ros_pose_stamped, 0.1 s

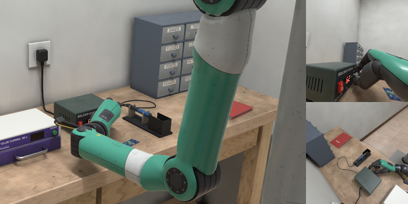R 649 -179 42, 64 -51 -58, 0 -75 66, 4, tips 21 41 153, 24 78 154, 9 54 83. Camera -515 761 685, 67 -65 -36, -68 -73 7
pose: {position: {x: 0.6492, y: -0.1790, z: 0.0421}, orientation: {x: 0.879, y: 0.121, z: 0.319, w: 0.333}}
gripper: {position: 0.0045}
thumb: {thumb_x: 0.0214, thumb_y: 0.0412, thumb_z: 0.1528}
index: {index_x: 0.0239, index_y: 0.0782, index_z: 0.1542}
middle: {middle_x: 0.0088, middle_y: 0.0540, middle_z: 0.0834}

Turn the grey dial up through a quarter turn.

pose: {position: {x: 0.6489, y: -0.1794, z: 0.0431}, orientation: {x: 0.896, y: 0.103, z: 0.326, w: 0.285}}
gripper: {position: 0.0000}
thumb: {thumb_x: 0.0223, thumb_y: 0.0504, thumb_z: 0.1504}
index: {index_x: 0.0253, index_y: 0.0685, index_z: 0.1516}
middle: {middle_x: 0.0088, middle_y: 0.0539, middle_z: 0.0808}
